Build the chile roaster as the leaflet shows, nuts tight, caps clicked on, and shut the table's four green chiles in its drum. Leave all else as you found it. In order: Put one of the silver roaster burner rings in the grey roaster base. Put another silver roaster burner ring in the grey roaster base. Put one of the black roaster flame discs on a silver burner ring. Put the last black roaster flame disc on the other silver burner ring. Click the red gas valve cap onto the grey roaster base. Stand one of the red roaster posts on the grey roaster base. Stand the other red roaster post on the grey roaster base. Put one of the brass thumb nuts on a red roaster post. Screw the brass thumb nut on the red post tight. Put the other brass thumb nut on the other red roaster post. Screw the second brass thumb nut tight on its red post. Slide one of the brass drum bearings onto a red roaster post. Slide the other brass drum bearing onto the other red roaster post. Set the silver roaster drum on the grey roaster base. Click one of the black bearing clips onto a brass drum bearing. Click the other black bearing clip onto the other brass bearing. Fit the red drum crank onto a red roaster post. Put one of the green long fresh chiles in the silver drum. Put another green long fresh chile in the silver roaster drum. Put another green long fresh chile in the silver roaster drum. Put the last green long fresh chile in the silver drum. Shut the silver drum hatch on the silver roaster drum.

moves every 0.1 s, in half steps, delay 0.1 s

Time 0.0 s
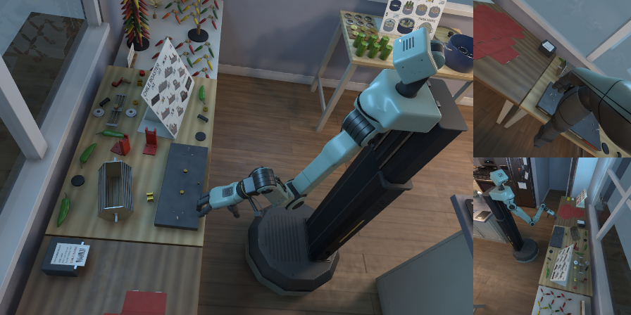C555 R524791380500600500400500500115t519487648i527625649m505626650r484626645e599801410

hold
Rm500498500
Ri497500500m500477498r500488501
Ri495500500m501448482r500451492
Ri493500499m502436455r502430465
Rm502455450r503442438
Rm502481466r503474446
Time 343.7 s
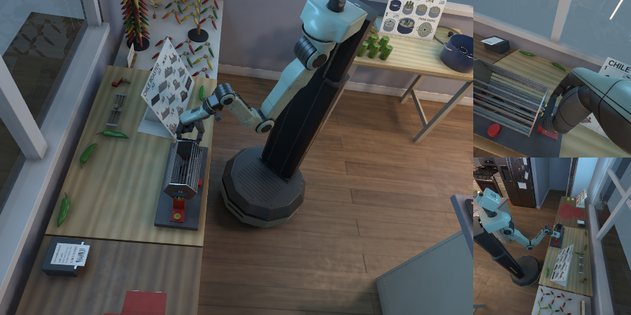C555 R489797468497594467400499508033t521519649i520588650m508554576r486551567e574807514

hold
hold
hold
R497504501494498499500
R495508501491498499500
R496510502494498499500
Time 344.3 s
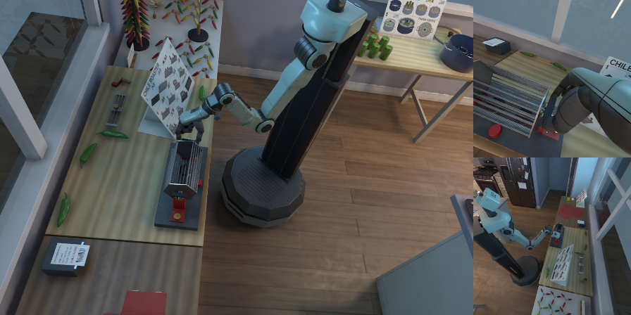C555 R488797468497593464400500507033t521519649i520588650m508554576r486551567e574808515

R499508502
R500508500
R500510500
R500514500
R500516500
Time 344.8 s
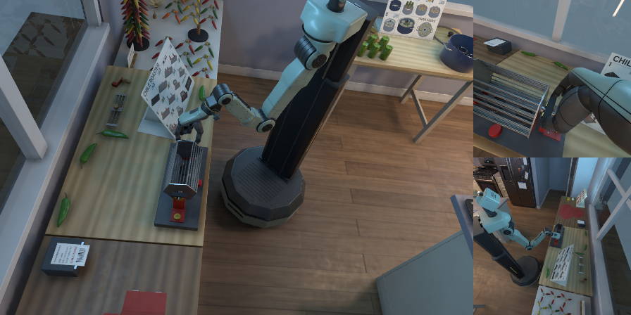C555 R488800468498592462400500506033t521519649i520588650m508554576r486551567e576808516

R500516500t501542488
hold
R501514498
hold
hold
R502514497503500502500
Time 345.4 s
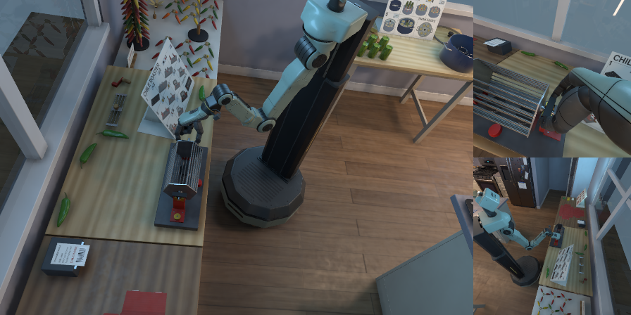C555 R488800468498592461400501506033t523519649i520588650m508554576r486551567e576809517

Rt499541488
R499516497
R498516496
R497516498
R497516498
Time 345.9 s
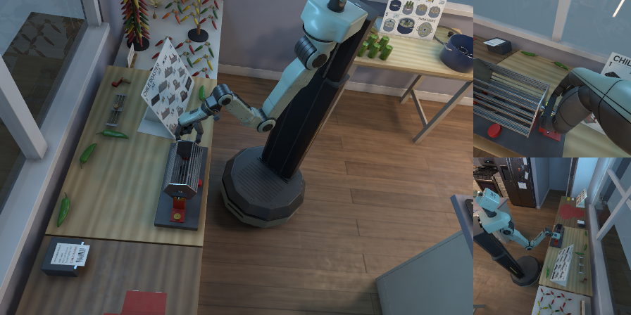C555 R488800468498593462400500506033t523519649i520588650m508554576r486551567e576809516

hold
R497518498t498542488
R499520497
R502520497t501542488
hold
R501518498
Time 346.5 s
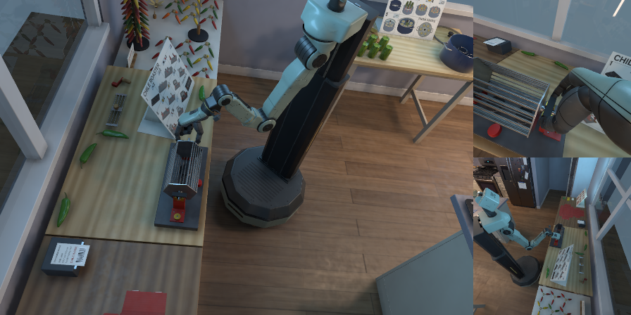C555 R488801468498593462400500506033t523519649i520588650m508554576r486551567e576809517

hold
hold
R499506497501502503500
R499506497
R499502497
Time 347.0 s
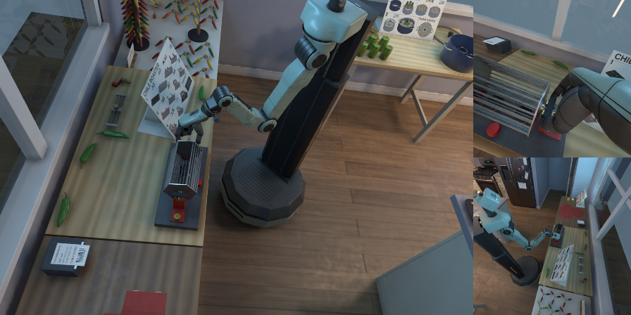C555 R488802468497593463400499507033t522519649i520588650m508554576r486551567e578809517

R499494497500500500500
R499492497
R501494498
R504498500
R504500500
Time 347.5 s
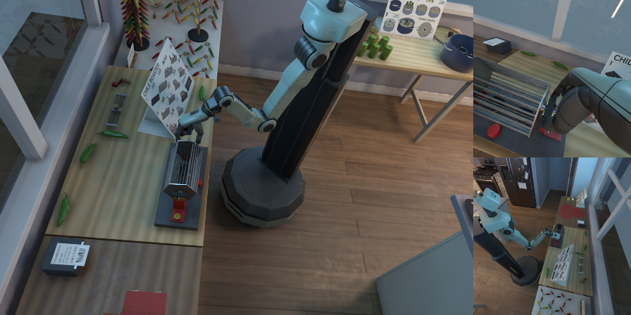C555 R488801467497593463400499507033t521519649i520588650m508554576r486551567e577809517

hold
hold
R503502499
R500506500t504541489
R500506500500500500500
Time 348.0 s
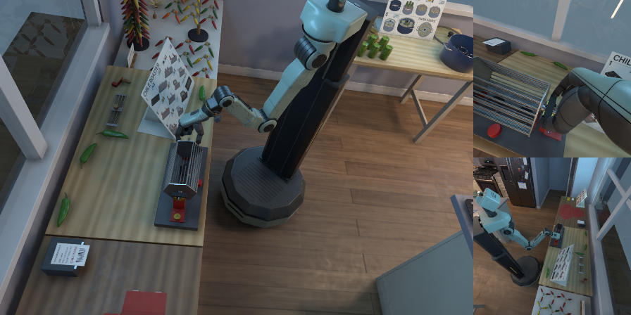C555 R488801467496593463400499507033t520519649i520588650m508554576r486551567e578809517

R500502500
Rt505542488
hold
hold
hold
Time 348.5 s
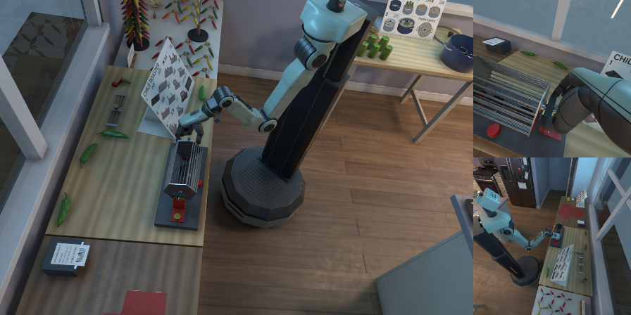C555 R488802468496593463400499507033t521519649i520588650m508554576r486551567e578809517

R500498500498498499500
R500500500
hold
R501502498
hold
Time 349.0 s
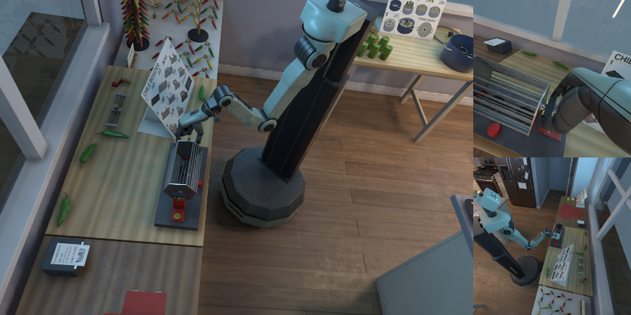C555 R488802468497592462400499506033t521519649i520588650m508554576r486551567e578809517

hold
R501508498
R501514498
R501520498501500498500
R499524497
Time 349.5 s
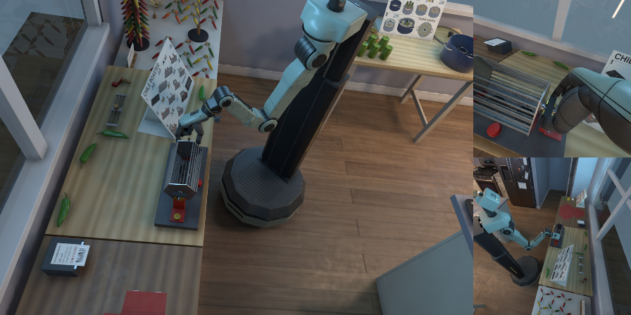C555 R488802468497592462400499506033t522519649i520588650m508554576r486551567e579809518

R499524497
Rt500542488
hold
hold
R500514496
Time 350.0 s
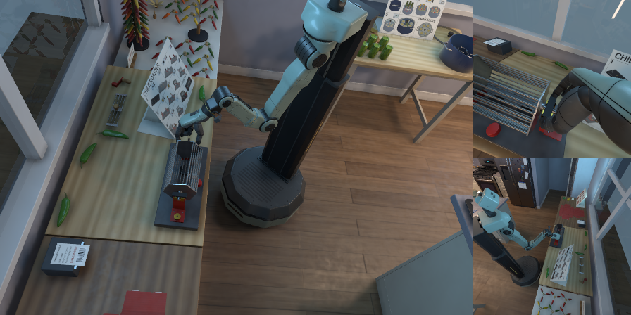C555 R488803468496592462400498506033t523518649i520587650m508554576r486551567e579810518

R500504496
R499498497
R501492498
R501492498
hold
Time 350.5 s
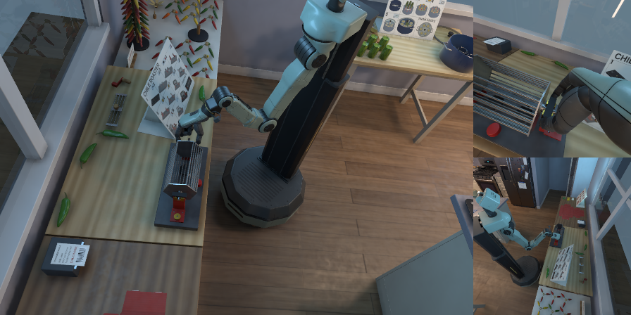C555 R488803468497593462400499506033t521518649i520587650m508554576r486551567e578809517

hold
R500502500t504542488
R500506500
hold
hold
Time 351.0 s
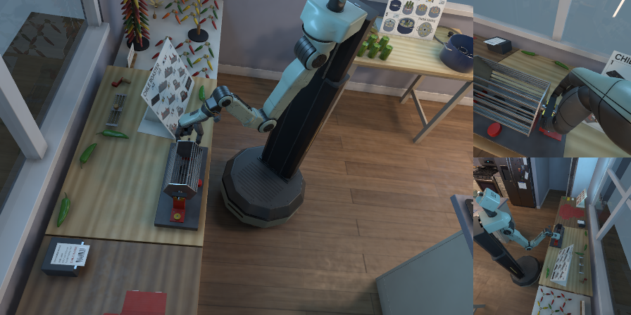C555 R488802468498593462400500506033t520519649i520587650m508554576r486551567e578809517

Rt503533493i504469491
R500500500t501511499i501489498
Rt499500500i501500500
R500500500t499500500i501501500
Rt500500499
